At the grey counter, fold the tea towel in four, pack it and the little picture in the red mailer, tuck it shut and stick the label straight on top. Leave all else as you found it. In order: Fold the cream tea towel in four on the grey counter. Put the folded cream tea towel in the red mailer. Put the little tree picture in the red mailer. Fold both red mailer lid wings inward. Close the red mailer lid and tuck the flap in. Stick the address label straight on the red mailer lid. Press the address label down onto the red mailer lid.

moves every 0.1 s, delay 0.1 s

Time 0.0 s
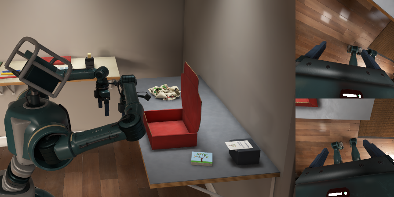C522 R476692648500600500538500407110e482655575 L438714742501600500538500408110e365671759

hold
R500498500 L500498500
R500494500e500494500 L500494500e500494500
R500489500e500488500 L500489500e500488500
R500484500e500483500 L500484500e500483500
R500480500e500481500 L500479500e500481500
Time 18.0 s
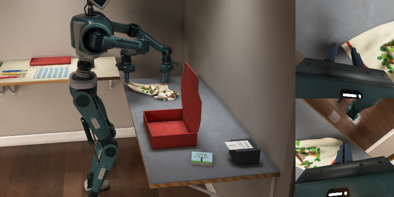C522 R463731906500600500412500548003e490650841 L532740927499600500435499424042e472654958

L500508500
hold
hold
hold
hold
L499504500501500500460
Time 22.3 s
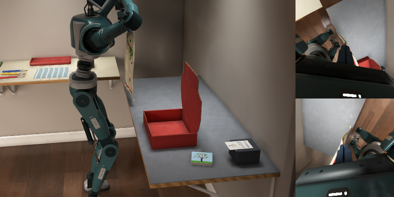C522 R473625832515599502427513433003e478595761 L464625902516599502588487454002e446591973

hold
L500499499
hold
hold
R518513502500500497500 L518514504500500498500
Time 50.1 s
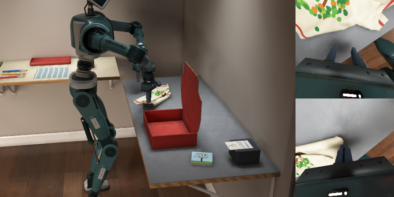C522 R500732815497600506446503416003e480638750 L486720876502600499429500429042e479649947

R501500500515500506500 L495509457498489496500
R501499500515500506500 L495509457498489496500
R501499500514500506500 L495508457497490496500
R501499500514500506500 L495508458497490496500
R501498500514500506500 L495509458497490496500e500513462
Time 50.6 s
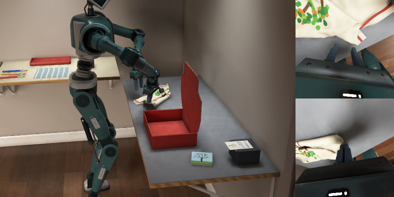C522 R500731815486593533445520419003e473640743 L483725852510599496445502416042e482658926

R500499500509500503500 L495508458496490496500e498511462
L495507461496491497500e496511465
R500500500 L497505476498494498500
hold
L500500500
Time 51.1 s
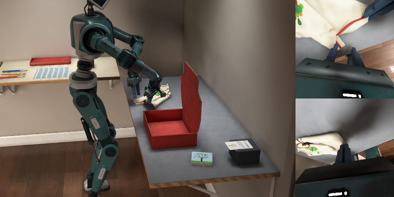C522 R501731815482588543444527422002e471642742 L481729834515599493459500409042e480663912

hold
L500503500
L499520501
L499536501
L499532501
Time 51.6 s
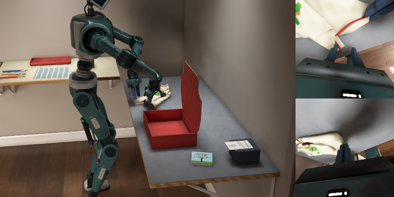C522 R501731815482588543444527422002e471641742 L480735834516599493459500409042e478667911

L499520501
L499510500
L500503500
L500503500500500500460
L500503500500500500460
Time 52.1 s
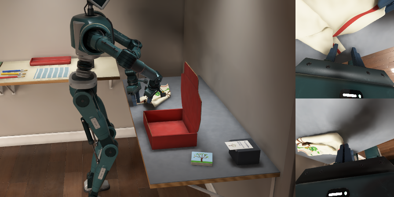C522 R501731815482588543444527422002e471641742 L480742834516598493459500409042e477669911

L500503500499500501460
L499503500499500501467
hold
hold
hold
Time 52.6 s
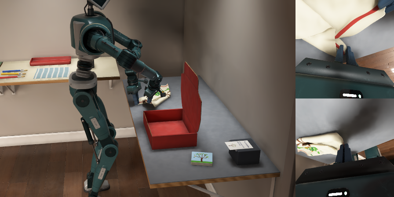C522 R501731815482588543444527422002e471641742 L480742834516598493459500409002e477669911

hold
hold
hold
R500481500 L500481500e506488503
R500463500 L500458502e512478506
R498457501 L499449507500502500500e513475511
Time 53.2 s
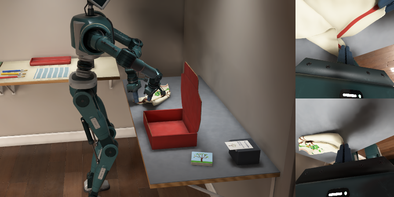C522 R501723815483588543444527422002e469638740 L480733835516598493459500409001e479664912

R496459503499501500500 L496450514501505500500e511476516
R494460505496502499500 L495452520503511500500e511471519
R491460506495502498500 L494454525504517499500
R489461506495503498500 L493456528504520499500
R488462507494504498500 L493456529505520499500
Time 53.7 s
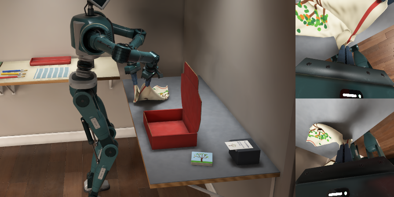C522 R497700818487592538441523423002e463631736 L477707846516599493438504422001e485649923

R488462508494503497500 L493456529505520499500
R487462508494503497500e501485501 L493457529505521500500
R487462507494504497500e503483503 L493456529505521500500
R488462507494504497500e506484506 L493456529505521500500
R488462507495503497500e506484506 L492457529505521500500
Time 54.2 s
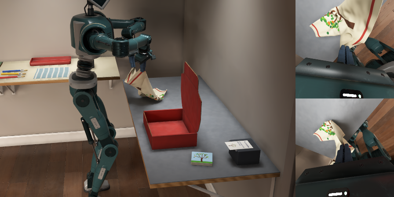C522 R490678822495596527437518425003e464623737 L474683862515599496413511452001e485633937

R488462508495503498500e508480508 L492457530505520500500
R488462508495503498500 L493456530505520500500
R488463507494503497500 L493456530505521500500
R488462507494504497500 L492456529504521500500e481465528
R488462508495504497500 L492457529504521500500e477463529
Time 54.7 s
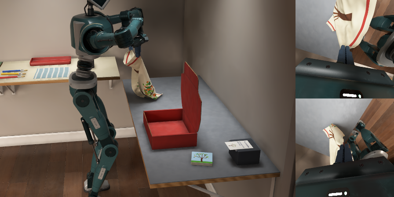C522 R483659826502598518434515427003e468613741 L470662877514599498402514485001e480622949

R488462508495504496500 L492456530505521500500e473465529
R489462507495504496500 L493457530505521500500e470468527
R489461507495503497500 L493456529504521500500e468472525
R489461507495503497500 L492457529504520500500e465474524
R488462508494504496500 L492457530505520500500e463475521
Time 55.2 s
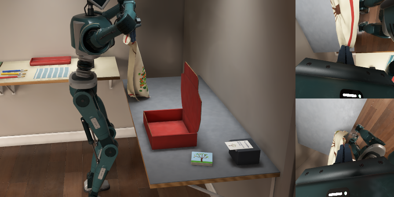C522 R477637830509599508429512430003e470597750 L466638893514599500404514525001e465603965

R489464507495504496500 L493460527505519501500e468481516
R493478504497502498500 L496476516503512501500e482491509
L499493505
hold
L501500500500500500500
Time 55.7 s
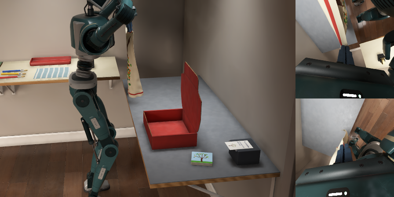C522 R473625832514599502427511432003e469586758 L464625902513599502412511546001e452595972

R500500501 L500500500
hold
hold
hold
hold
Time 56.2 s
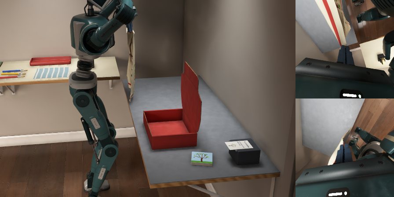C522 R473625832514599502427511432003e469586758 L464625902514599502412511546001e452595972

R518513501500500498500 L518514504500500497500e495502505
R537526502501500495500 L536527508501500495500e497509508
R544530504501500495500 L544531510501500495500
R544529504501500494500 L545530510501500494500
R545527505501500494500e512514502 L544527510501500494500
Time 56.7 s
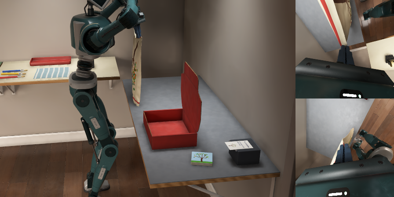C522 R488635833519598502428516433003e474592758 L479635905519598502413516546001e452600974

R546524506501500494500e511512503 L545525509501500494500
R547522506501500494500e512512506 L548523508501500494500
R548521507501500494500e513512507 L549522508501500493500
R547524507501500494500e514513509 L547525507501500493500
R544527507501500493500e513514508 L544528507501500494500
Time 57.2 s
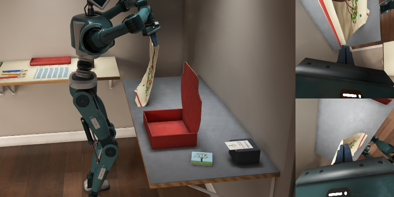C522 R516650836530595503430525433003e483600761 L507650909531595504415525547001e459611974

R540531507502500493500e512515508 L541532507501500494500
R537535506502500494500 L537536506501500494500
R535538505501500494500 L534540505501500493500
R533540505501500494500 L533541505501500493500
R532541505501500494500 L533541505501500494500
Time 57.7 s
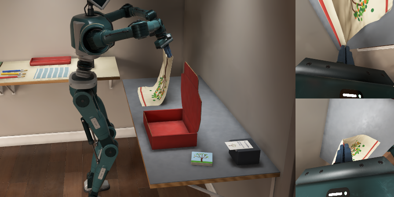C522 R535668839540592505433532434003e488608765 L526668911540592505418533547001e463619972

R532541505501500494500 L532541505501500494500
R532540505501500494500 L532541505501500494500
R532540505501500494500e510521513 L532542505501500494500
R533540505502500494500e510522516 L532541505501500494500
R527537505e508519515 L526538505501500495500
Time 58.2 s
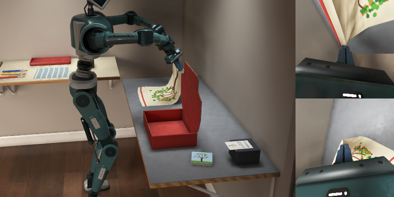C522 R555693842550587506437541434003e496623774 L546693914549587507422541548001e470633967

R500521500500499504500e503507506 L499522500499500504500
R471503495498500512500e498498495 L471505495498500513500
R457499493497500516500e496494491 L458499493497500516500
R455506493497500518500 L455506493497500518500
R457511494497500519500 L456512494497500519500
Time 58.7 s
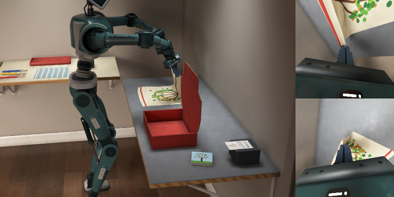C522 R542699840531595504430525433003e496623773 L532699912531595504415525547001e468635968

R457513494497500519500 L457513494497500519500
R456513493497500519500 L456513493497500519500
R459511493497500517500 L459512493498500518500
R476506496498500511500 L476507496499500511500
R492502499 L492502499
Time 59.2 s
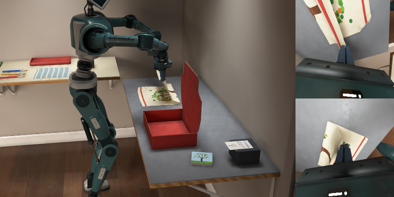C522 R522705837502600500426501432002e495626771 L512705910501600500411501546001e467637969

hold
hold
hold
hold
hold
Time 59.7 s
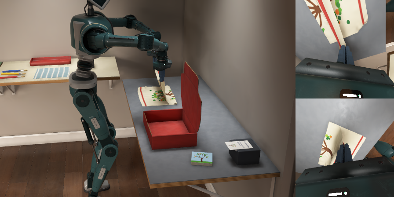C522 R521705837500600500426500432002e495626771 L512705910500600500411500546001e467638969

R500500500
hold
hold
hold
hold
R488514497 L488513497e498501502
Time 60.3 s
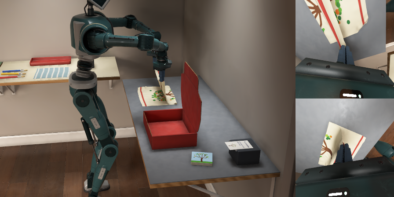C522 R521705837500600500426500432002e495626771 L512705910500600500411500546001e467638969

R476527493 L476527494
R472531492 L472531494
R473531493 L471531494
R473532493e498512496 L471531494
R473531492 L473531494
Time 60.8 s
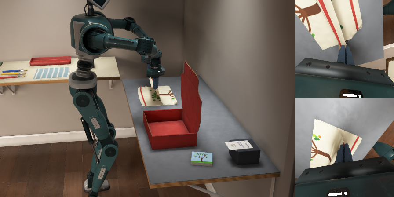C522 R510718834500600500426500432002e494632768 L500718907500600500411500546001e464643971

R474531493 L474532495
R475533494 L474533495
R477535495 L476535495
R481533496 L480533497
R489521498 L489520499
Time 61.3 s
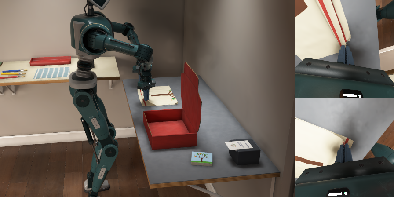C522 R496737831500600499427500432002e493642768 L486736904500600500411500546001e462654970

R496506499501500500538 L496507500500500500538
R500500499
hold
hold
hold
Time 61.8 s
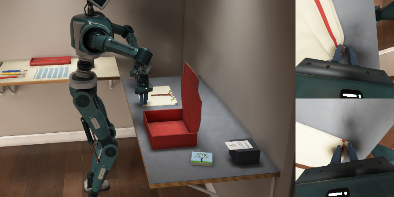C522 R493742830500600500426500432026e492646768 L482741904500600500411500546024e461657970

hold
R500497500 L501497500
R500481500 L501481500
R502463501500499500506 L501465500500498500506e501481507
R507457504500493499500 L500465500500486500500e500483506
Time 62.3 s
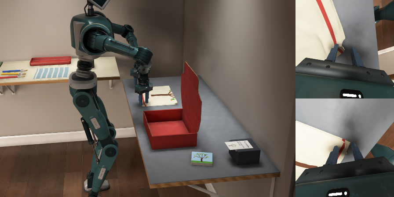C522 R493736831500600500427500432040e492641766 L483736904500600500411500546039e461652971

R515461508500486498500 L500473499500474500500e499491504
R528473514500483497500 L502478495500469500500
R539485520499482497500 L503481490500468500500
R544492523499482497500e513490527 L505485485500469501500
R545495524500482496500 L506489482500469501500
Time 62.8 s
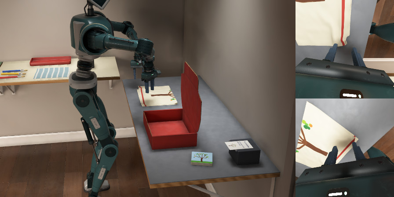C522 R507720838505600500449503414046e496631773 L483722901500600500400500497045e462650971

R545496524500482496500 L506492480500468500500
R544496524499482496500 L506495478500468500500
R544496526499482496500 L506497478500469500500
R541498529499482496500 L506498478500469500500e512508481
R530503535499482496500 L506500478500469499500e511508481
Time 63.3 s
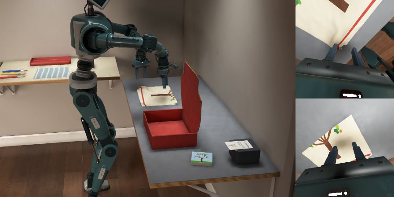C522 R532718851511599501481503402046e501633789 L487718889500600500420500441045e469655961

R518508542498482496500 L505502477500468499500e510510480
R506511546498483496500 L504504478500468500500
R497513544498484496500 L504505478500469500500
R495509527499490497500 L503506477500469500500
R498504509 L503507478500469500500
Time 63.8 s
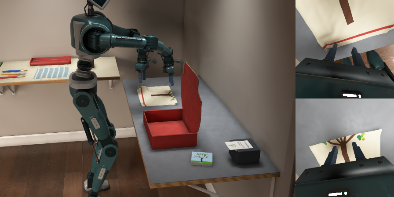C522 R538723874516599502513500401046e502639810 L489720877500600501468500405045e473662949

L503507478500468500500
L503507480500470499500
L502504487499482499500
hold
L500500500
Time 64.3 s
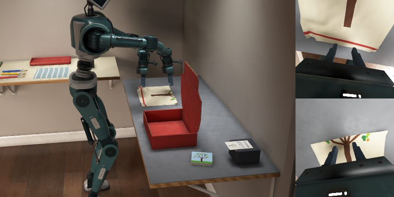C522 R538723875517599502513500401046e502639810 L490723867500600500514500401045e474668941

hold
R500502500 L500503500500500500506
R500516499 L499516501501501498500e498503500
R501532499 L498531501501501495500e495508499
R501538500500501500500 L498537501501501494500
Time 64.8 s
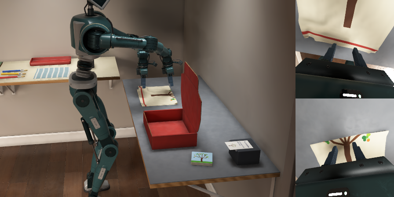C522 R538726874517599502513500401046e501641811 L490726868501600500514500401051e473668941

R501536500 L498536501501502495500
R500528500 L499527501500501497500
R500519500 L500518501
R501509500 L500509500
R500506500500500500490 L500506501500500500490
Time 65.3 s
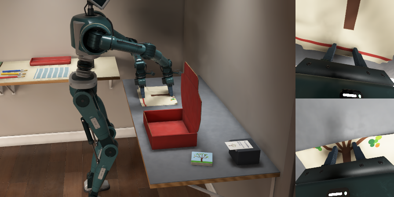C522 R539742874517598502512500401047e498651816 L490742868509600501512500401051e469674940

R500506499500500500490 L499506501500500501490
R500506499500500500490 L499506501501500501490
R499506500500500501490 L500506501501500500490
R499506500500500501490 L500506501500500500490
R499506500500500500490 L499506502500500501490
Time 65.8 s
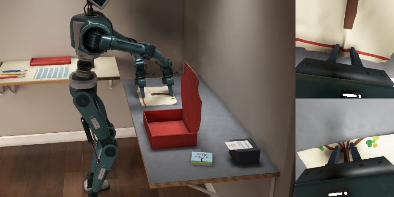C522 R539742874517598502512500401028e498651816 L490742867509600501512500401030e469674940

R499506499500500500490 L499506502501500501490
R499506499500500501490 L500506502501499500490
R499506499500500501490 L500506502500499500490
R499506500500500500494 L499506502500500501492
R499506500500500500494 L499506502501500501493
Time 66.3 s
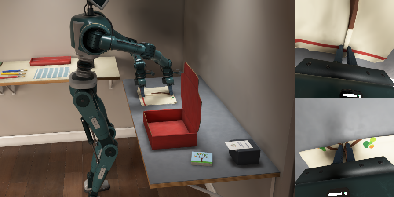C522 R539742874518598502512500401009e498651816 L490742868509600500512499401012e469674940

L500506501501500501494
L500506501500500501494
L499506502500500500494
hold
hold
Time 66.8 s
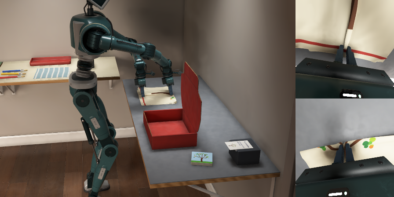C522 R539742874518598502512499401008e499651816 L490742868510600501512499401011e469674940

R499505500 L500505502
R499504500 L500504501
R499503500 L500503501
R499501500 L500500501
R499493499 L500492502
R499482499 L501481501
R499466500 L502466500e509484504
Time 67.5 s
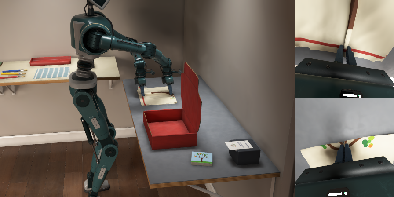C522 R539739874518598502512499401003e499650815 L490739868509600501512500401010e470674940

R499453500 L502454500e512479504
R499448500 L502449500e512478503
R499448498500502501500 L500448501500501501500e511478503
R496448491501509502500 L495448507500509501500
R491451484503518503500 L491451514501518502500
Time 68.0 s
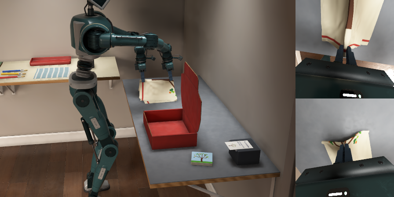C522 R537710873517599502506501400003e502631806 L489710869509600500506500400010e476661944

R487462481503522503500 L490462517502522502500
R486473481502522503500e498480479 L490473518502522502500
R485478481502522504500e497482480 L492478518502522502500
R483478481502523504500 L494479517502523502500
R481478481502523503500 L495479516501523502500
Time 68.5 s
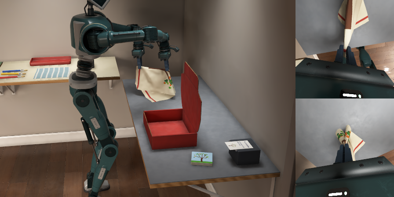C522 R529693862512599501464505407003e501620792 L485694879506600501463503407010e475650953

R480478482502522503500 L496478516501522501500
R479478484502522503500 L498478516501522501500
R478478484501522503500 L500478514501522502500e496477514
R476478485501522503500 L501478513501522502500e496471514
R475480486501523503500 L501479512501522501500
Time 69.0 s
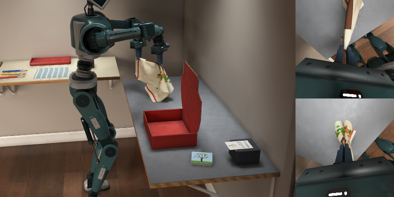C522 R518682854508600501431506428003e498613783 L484682887504600500431503428010e473642960

R474488487501523504500 L502488511501522501500
R473496489500522504500e494492489 L504497510501522502500
R472500491500522503500e494491491 L506500508500522501500
R471501492500522503500 L505500507500522501500
R470501493500522503500 L505500506500522501500
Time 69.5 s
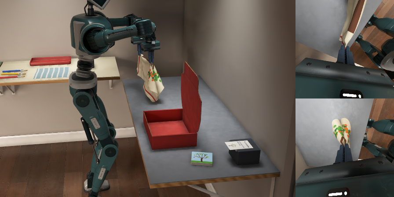C522 R501678848502600500406502467003e493607774 L486678893501600500405501467003e470636965

R473500494500521503500 L506501504500521501500
R483500497500513502500 L504501502500513501500
hold
hold
hold
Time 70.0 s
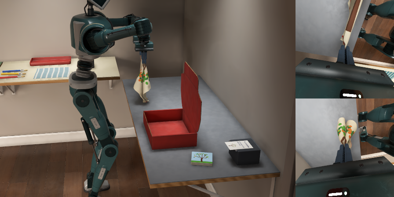C522 R493678846500600500401500487003e492606773 L487678894500600500401500487003e470637966

hold
hold
hold
hold
hold
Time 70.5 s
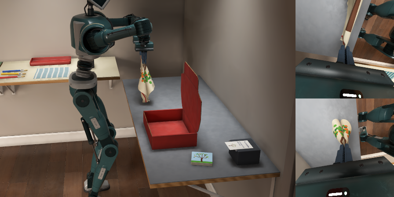C522 R493678846500600500401500487003e492606773 L487678894500600500401500487003e470637966

hold
hold
hold
hold
hold
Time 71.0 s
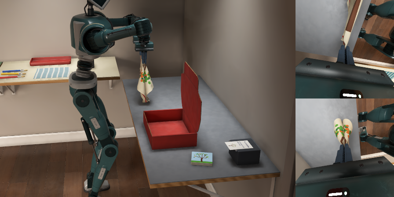C522 R493678846500600500401500487003e492606773 L487678894500600500401500487003e470637966

hold
hold
hold
hold
hold
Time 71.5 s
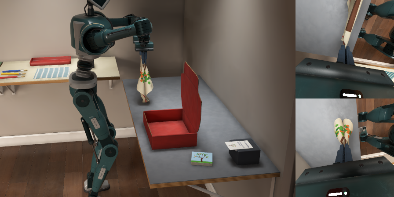C522 R493678846500600500401500487003e492606773 L487678894500600500401500487003e470637966

hold
hold
hold
hold
hold
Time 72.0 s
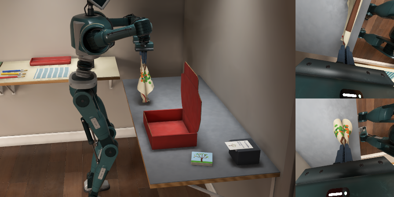C522 R493678846500600500401500487003e492606773 L487678894500600500401500487003e470637966

hold
hold
hold
R503507521 L502503520
R505515542 L505507540
R506521550 L507511548
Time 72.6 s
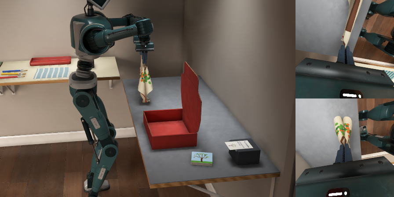C522 R495681855500600500401500487003e496608783 L489679902500600500401500487003e464638972

R508524548500501500500e513511550 L508513546
R509527543 L509515542
R509528539501500500539 L509516539501500500500
R505518524 L505511525
R502506508
